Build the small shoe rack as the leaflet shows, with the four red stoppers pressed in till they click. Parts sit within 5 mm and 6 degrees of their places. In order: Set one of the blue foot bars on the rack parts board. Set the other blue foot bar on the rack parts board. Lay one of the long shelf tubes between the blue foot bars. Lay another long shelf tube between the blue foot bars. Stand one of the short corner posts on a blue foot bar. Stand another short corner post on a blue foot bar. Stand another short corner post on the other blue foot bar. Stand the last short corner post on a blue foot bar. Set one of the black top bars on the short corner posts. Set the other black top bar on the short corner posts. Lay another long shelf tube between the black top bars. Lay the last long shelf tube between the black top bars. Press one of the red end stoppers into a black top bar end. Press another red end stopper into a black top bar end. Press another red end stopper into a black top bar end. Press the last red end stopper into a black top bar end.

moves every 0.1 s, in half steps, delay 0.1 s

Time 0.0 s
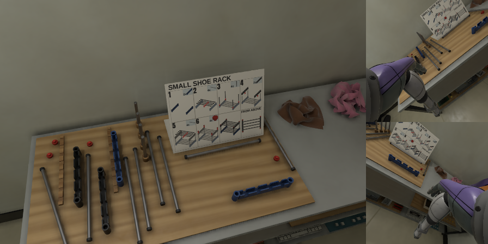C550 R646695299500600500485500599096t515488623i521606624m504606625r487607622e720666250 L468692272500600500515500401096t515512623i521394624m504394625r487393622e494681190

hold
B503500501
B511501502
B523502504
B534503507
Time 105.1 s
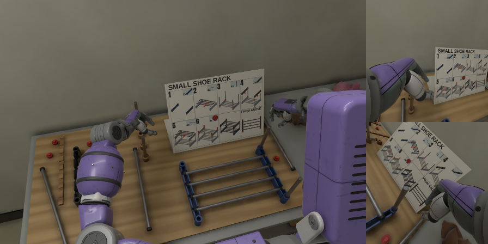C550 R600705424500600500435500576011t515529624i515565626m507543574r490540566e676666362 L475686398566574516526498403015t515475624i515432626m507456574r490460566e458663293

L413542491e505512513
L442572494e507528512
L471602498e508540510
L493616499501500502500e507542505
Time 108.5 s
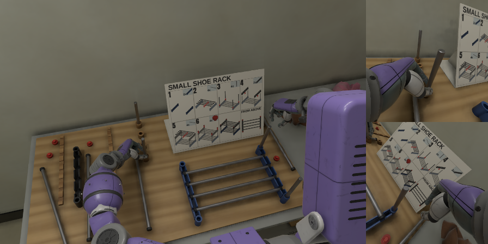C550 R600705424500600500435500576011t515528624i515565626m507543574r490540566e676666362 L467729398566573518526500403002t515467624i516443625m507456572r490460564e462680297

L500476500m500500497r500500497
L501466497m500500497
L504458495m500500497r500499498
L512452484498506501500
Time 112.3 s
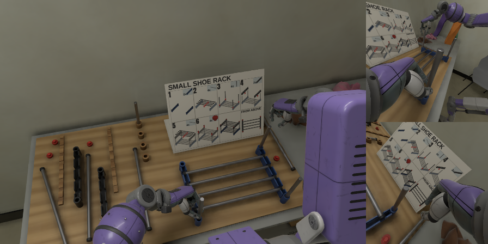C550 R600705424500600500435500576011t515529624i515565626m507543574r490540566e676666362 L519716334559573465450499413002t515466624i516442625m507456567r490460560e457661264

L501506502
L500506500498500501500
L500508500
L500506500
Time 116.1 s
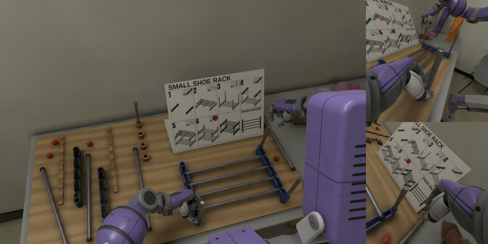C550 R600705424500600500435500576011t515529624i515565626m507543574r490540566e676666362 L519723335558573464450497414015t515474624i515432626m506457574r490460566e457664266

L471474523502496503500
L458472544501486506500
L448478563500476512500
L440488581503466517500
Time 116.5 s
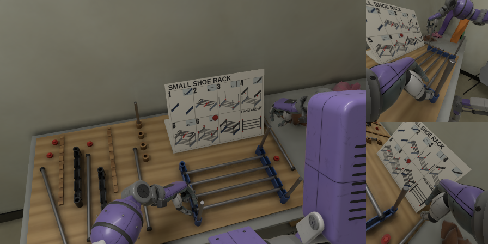C550 R600705424500600500435500576011t515529624i515565626m507543574r490540566e676666362 L512718342557576469456496410015t515474624i515432626m506457574r490460566e457663266

L434496591503458519500
L431500598505452518500
L429500603505448518500
L431500602506448515500
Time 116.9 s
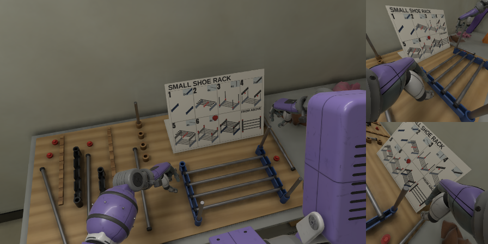C550 R600705424500600500435500576011t515529624i515565626m507543574r490540566e676666362 L498717362554583488487494401015t515474624i515432626m506457574r490460566e456665271

L431500602508448510500
L432502600508448507500e504516548
L431502602509446504500e506516552
L429502603510446501500e510520559
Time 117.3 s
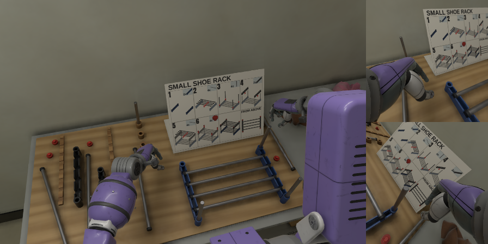C550 R600704424500600500435500576011t515529624i515565626m507543574r490540566e676666362 L483717384549586511524498403015t515474624i515432626m506457574r490460566e457669280

L432504600509446500500
L431504602511446496500
L431506602512448493500
L433506601512450489500
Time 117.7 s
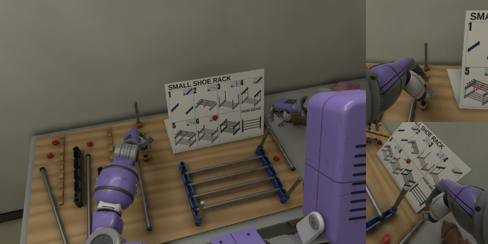C550 R600705424500600500435500576011t515529624i515565626m507543574r490540566e676666362 L468717407543583534559503419015t515474624i515432626m506457574r490460566e460674293

L433504601513450486500
L442510594511456487500
L454514583512464489500e548512583
L472516561510474492500e541504566
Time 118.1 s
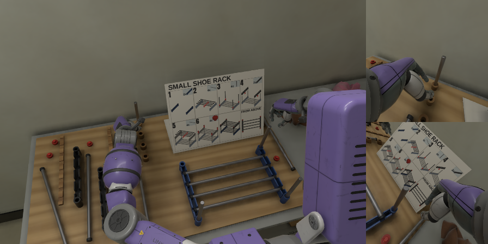C550 R600705424500600500435500576011t515529624i515565626m507543574r490540566e676666362 L456718425538577552580501440015t515474624i515432626m506457574r490460566e468680311

L488514536505486497500
L498510517
hold
hold
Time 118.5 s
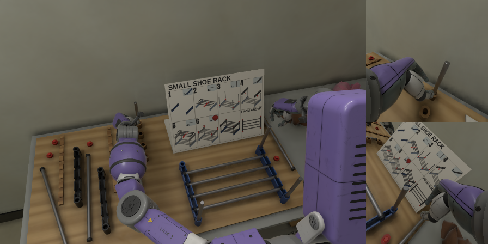C550 R600705424500600500435500576011t515529624i515565626m507543574r490540566e676666362 L452721435534573559586500450015t515474624i515432626m506457574r490460566e475681321

L501502502
L503508505
L506514510500498500500
L510520517
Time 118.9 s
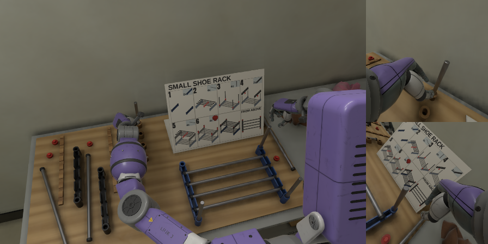C550 R600705424500600500435500576011t515529624i515565626m507543574r490540566e676666362 L452721435534573559586500450015t515474624i515432626m506457574r490460566e475681321

L513526523
L513528523
L511524519
L508516514
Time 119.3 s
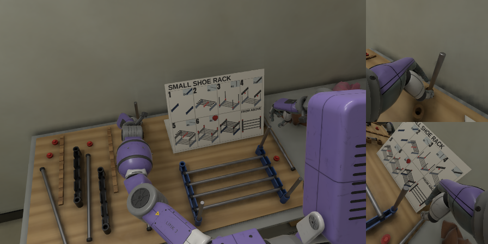C550 R600705424500600500435500576011t515529624i515565626m507543574r490540566e676666362 L455727440534573559587500450015t515474624i515432626m506457574r490460566e481682327

L505510509
hold
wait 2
Lt500495500i500505500
hold
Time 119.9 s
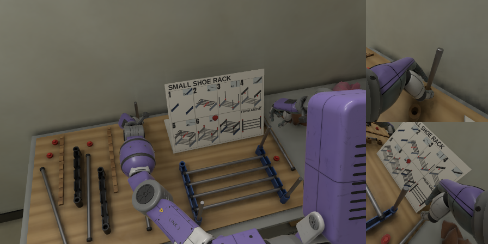C550 R600705424500600500435500576011t515529624i515565626m507543574r490540566e676666362 L456729441534573560587500451015t515474624i515432626m506457574r490460566e484682330

Li500506500
Lt499496500i500506500
Li500506500
Lt500496500i501506500
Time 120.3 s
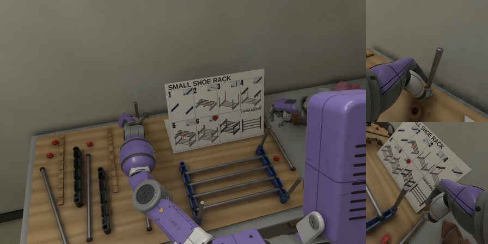C550 R600705424500600500435500576011t515529624i515565626m507543574r490540566e676666362 L456729441534573560587500451006t515469624i515438626m506457574r490460566e484682330

Lt500496500i501506500
Lt500498500i500504499
Lt501495498i501507497m500500498r500499498
L501502502i501506497m500500497r500500497
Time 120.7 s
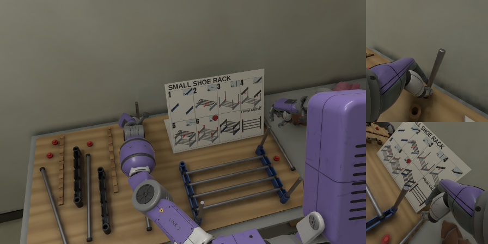C550 R600705424500600500435500576011t515528624i515565626m507543574r490540566e676666362 L456729441534573560587500451003t515467625i516442627m506456574r490460566e484682330

L501500502t501491498i501508498m500500497r500500497
L500494500m500500497r500500497
L500486500t500492498m500500497r500500497
L500476500
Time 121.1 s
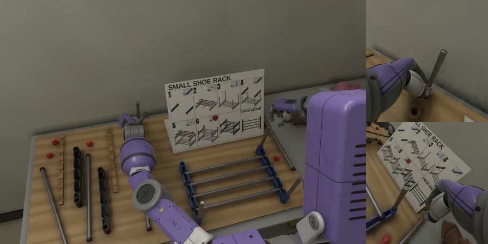C550 R600705424500600500435500576011t515529624i515565626m507543574r490540566e676666362 L456728441534573560587500451002t515467625i516443626m506456571r490460562e484682330

L500468500m500500497r500499498
L501458497
L507454487498506501500
L518456467497512502500
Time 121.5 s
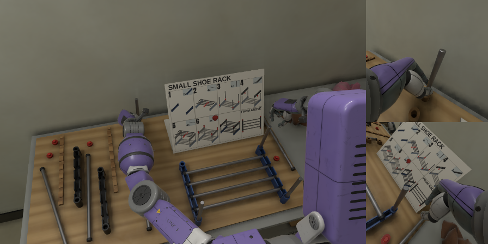C550 R600705424500600500435500576011t515529624i515565626m507543574r490540566e676666362 L456722441533573560587500451002t515467624i516443626m506456567r490459559e481681328

L531468444497520502500
L546478422495528503500e437494411
L558488406495534503500e440488403
L565494398497536502500e446486399
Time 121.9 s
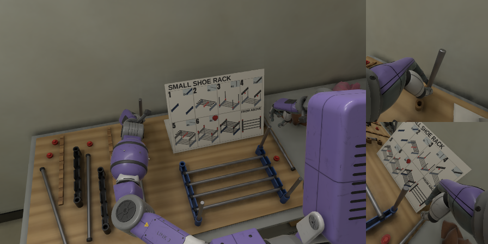C550 R600705424500600500435500576011t515529624i515565626m507543574r490540566e676666362 L462715431539575553580501440002t515467624i516443626m506456567r490459559e470679315

L563496399497538499500
L564500396496540497500
L567496401498540497500
L573496409498538497500
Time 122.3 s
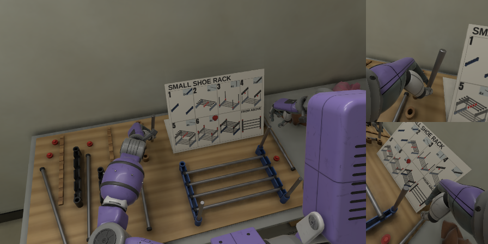C550 R600705424500600500435500576011t515528624i515565626m507543574r490540566e676666362 L476713408550577540562501421002t515467624i516443626m506456567r490459559e461676295

L581496423500538496500
L589496442502536495500
L586500457502532492500
L572508474502526492500
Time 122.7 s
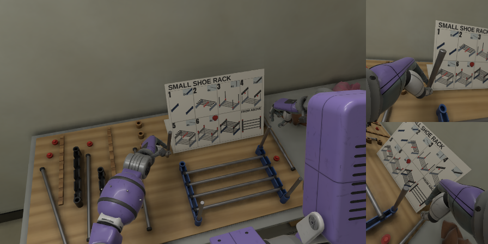C550 R600705424500600500435500576011t515529624i515565626m507543574r490540566e676666362 L490713393559576527542500409002t515467624i516443626m506456567r490459559e458673283

L551514485502518495500e501504506
L528516493501510497500
L509512500
L502508499
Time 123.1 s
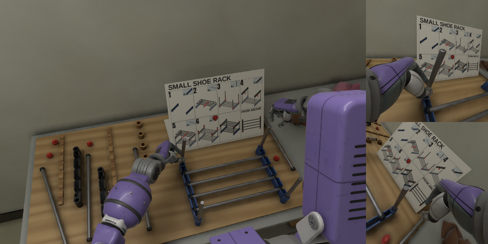C550 R600705424500600500435500576011t515529624i515565626m507543574r490540566e676666362 L504715387566573518526500404002t515467624i516443626m506456567r490459559e458673283

hold
hold
hold
Lt501494499i501506498r500501500
hold
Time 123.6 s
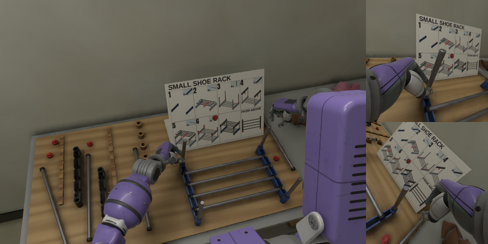C550 R600705424500600500435500576011t515529624i515565626m507543574r490540566e676666362 L505716387566573518526500403002t515467624i516443626m506456567r490459559e458674283

hold
Lr500501499
hold
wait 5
L499500503499500498500
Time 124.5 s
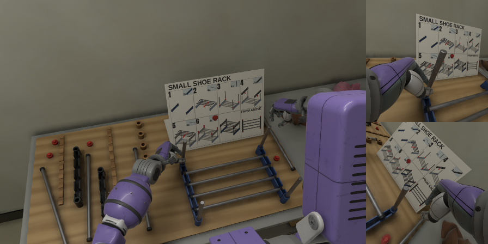C550 R600705424500600500435500576011t515529624i515565626m507543574r490540566e676666362 L505716387566573518526500403002t515467625i516443626m506456567r490460558e458674283

L499502503498500497500
L500504504497500495500
L498506505497500495500
L497506504
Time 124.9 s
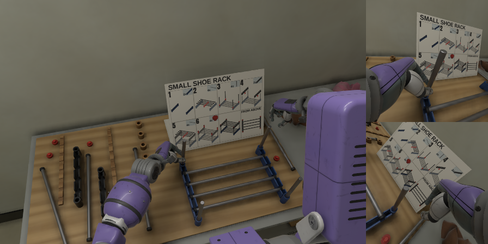C550 R600705424500600500435500576011t515529624i515565626m507543574r490540566e676666362 L505716388568571517526498403002t515467625i516443626m506456567r490460558e458674284

L498508501499500498500
L500508500
L500506500
L500506500
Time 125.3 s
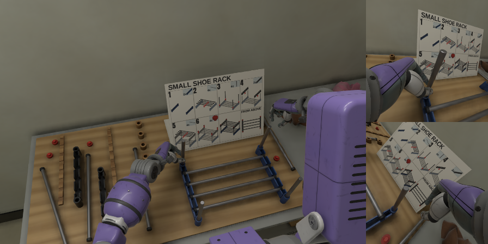C550 R600705424500600500435500576011t515529624i515565626m507543574r490540566e676666362 L505717388569571516526497403002t515467625i516443626m506456567r490460558e459675285

L500508500
L500510500
L500510500
L500510500
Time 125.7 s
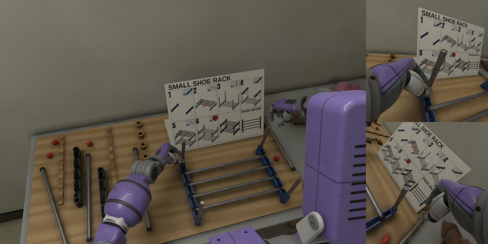C550 R600705424500600500435500576011t515529624i515565626m507543574r490540566e676666362 L504719388569571516526497403002t515467625i516443626m506456567r490460558e459676285

L500510500
L500512500
L500512500
L500512500
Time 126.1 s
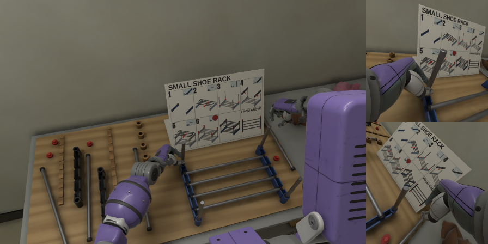C550 R600705424500600500435500576011t515529624i515565626m507543574r490540566e676666362 L504722388569571516526497403002t515467625i516444626m506456567r490460558e459677285

L500510500
L500508500
hold
L500500500
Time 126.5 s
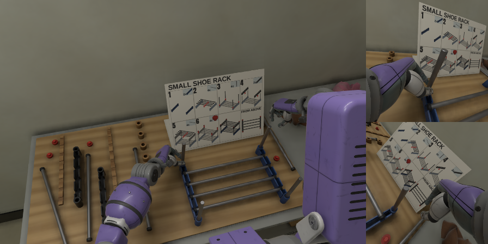C550 R600704424500600500435500576011t515529624i515565626m507543574r490540566e676666362 L504723388569570516526497403002t516467625i516444626m506456567r490460558e459677285

hold
hold
L500500500
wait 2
Lt500496499i500503499
Lt500499500i500501500
Lt500501500i500499500
Lt500502500i500499500
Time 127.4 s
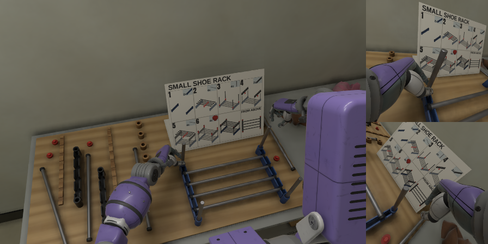C550 R600705424500600500435500576011t515528624i515565626m507543574r490540566e676666362 L504723388569571516526497403003t515468625i516443626m506456567r490460558e459677285

Lt500502500i500498500
Lt500503500i499497500
Lt500506499i499491499m500500502r500500503
Lt500508499i499488499m500501504r500500505
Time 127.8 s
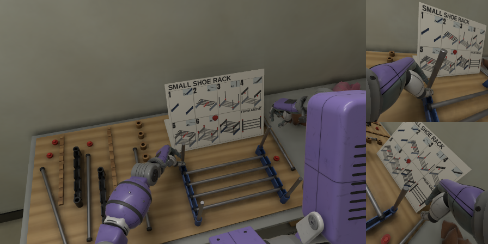C550 R600705424500600500435500576011t515529624i515565626m507543574r490540566e676666362 L504723388569571516526497403007t515470625i516441626m506456567r490460558e459677285

Lt500505500i500491500m500502504r500500505
Lt500502500m500501503r500499504
Li500499500m500500502r500499503
Lt500499500m500499502
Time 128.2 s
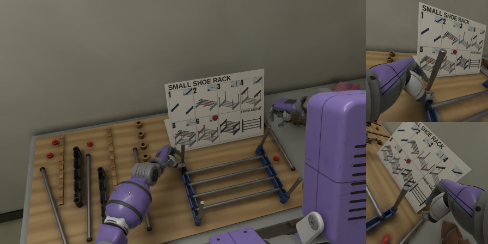C550 R600705424500600500435500576011t515529624i515565626m507543574r490540566e676666362 L504723388569571516526497403018t515477625i515430626m506458571r490460564e459677285

R500500500500498500500 L497498499
R501500502500492500500 L492492498m500499502
R505498504500484500500 L479484496498498501500
R507496505500472500500 L464474493495496503500
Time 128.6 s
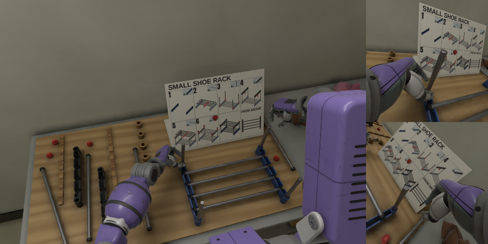C550 R600705424500600500433500575011t515528624i515565626m507543574r490540566e676666362 L504722388569571516526497403018t515476625i515430625m506457573r490460566e459677285

R510494506500460500500 L444472490487490505500
R514494508500452500500 L421476489478480510500
R514494508500448500500 L406486488471470514500
R512494509500446500500 L395492487466462517500
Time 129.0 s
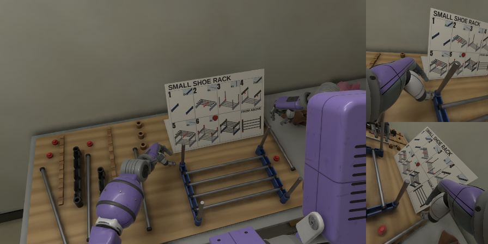C550 R602704425500600500416500554011t515528624i515565626m507543574r490540566e675666362 L492717386565575515534489407018t515476625i515430625m506457574r490460566e458672282

R512496509500450500500 L390498488462456519500
R512496509500454500500 L386498488463452520500
R510496506500462500500 L386498488465452524500
R505496504500476500500 L389500489468452525500e502488533
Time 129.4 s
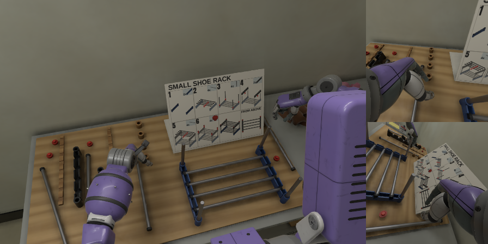C550 R604703427500600500403500524011t515528624i515565626m507543574r490540566e670667366 L472717383553584512559475423018t515476625i515430625m506457574r490460566e457669283

R504498503499486498500 L389500489470448524500
L387498490472446524500
L389502489477448524500
L389502489480448525500
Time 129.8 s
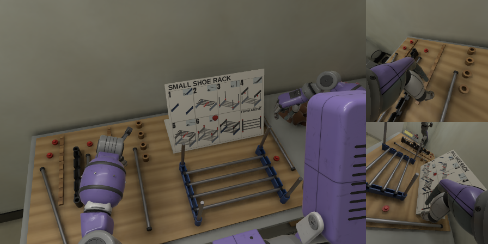C550 R605702427500600500400500508011t515528624i515565626m507543574r490540566e667667368 L444717380532594508588473461018t515476625i515430625m506457574r490460566e458667291

L389502489481446527500
L387502490483444528500
L397506491487448526500
L416514492490458524500
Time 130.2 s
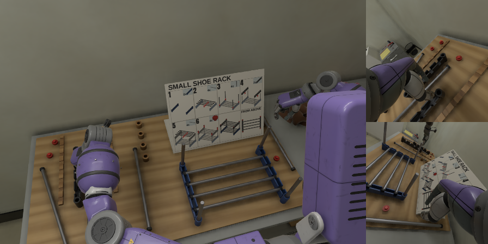C550 R605702427500600500400500508011t515528624i515565626m507543574r490540566e667667368 L419717377513599503599487502018t515476625i515430625m506457574r490460566e462667304

L440518494495470519500
L467518498497484511500
L487514501498494505500
hold
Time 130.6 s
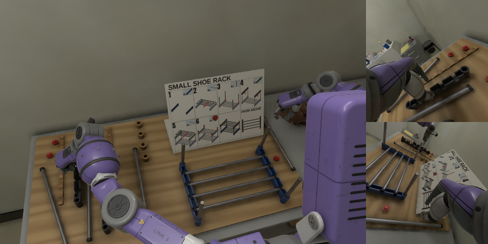C550 R605702428501600500400501508011t515528624i515565626m507543574r490540566e667667368 L405720376502600500597498525018t515476625i515430625m506457574r490460566e468668317

L500504500499500503500
L500502500
hold
hold
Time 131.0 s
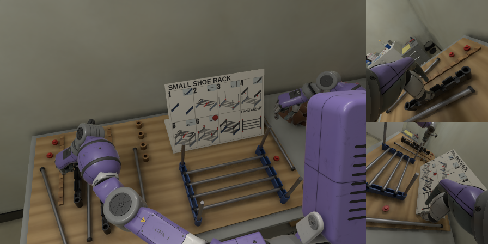C550 R605702427500600500400500508011t515528624i515565626m507543574r490540566e667667368 L405721375500600500597500526018t515476625i515430625m506457574r490460566e469668317

L501508502
L501516502
L498528501
L498536501
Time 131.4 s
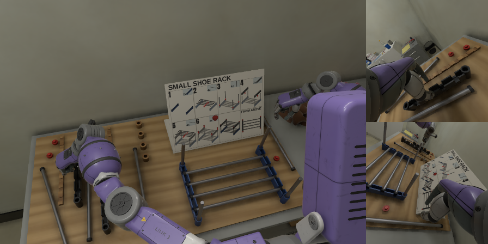C550 R605702427500600500400500508011t515528624i515565626m507543574r490540566e667667368 L405723376500600500597500526018t515476625i515430625m506457574r490460566e469669318

L498538501502502499500
L499530503
L500522500500500500500
L500514500
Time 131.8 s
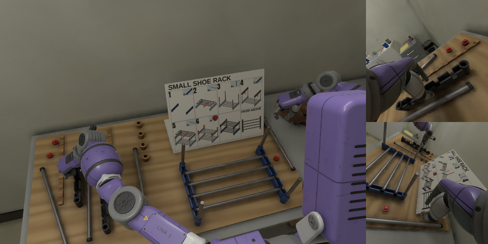C550 R605702428500600500400500508011t515528624i515565626m507543574r490540566e667667368 L404729376500600500597500525018t515476625i515430625m506457574r490460566e471672320

hold
L500502500
hold
hold
Lt500494500i500505500
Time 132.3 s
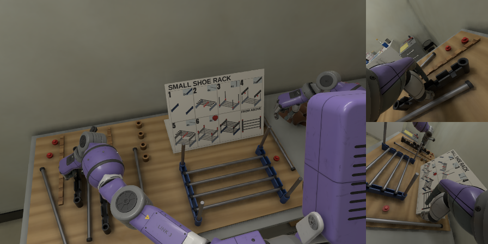C550 R605702427500600500400500508011t515528624i515565626m507543574r490540566e667667368 L404732376500600500597500525018t515476625i515430625m506457574r490460566e472673320

hold
Lt500494500i500505500
Lt500495500i500505500
Lt500500499i500505500
